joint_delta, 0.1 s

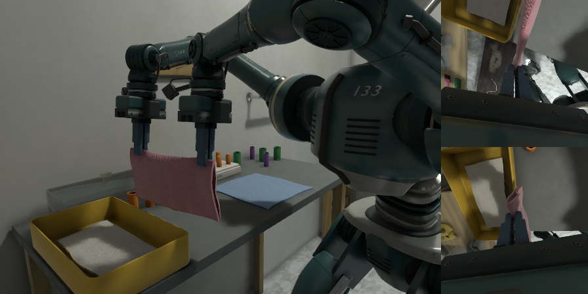R joints -39 137 42 99 -57 72 97, 478 -249 205, 11 6 -99, -85 -51 -12, 4. L joints 119 -2 -97 88 -67 88 28, 377 -86 205, 10 7 -99, -85 -51 -12, 4. Torso joints 289. Base. Camera 564 452 345, -37 -91 -20, -92 39 -2

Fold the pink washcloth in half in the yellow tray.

R497491497490491477497496 L504483490470480508475496 B500500500
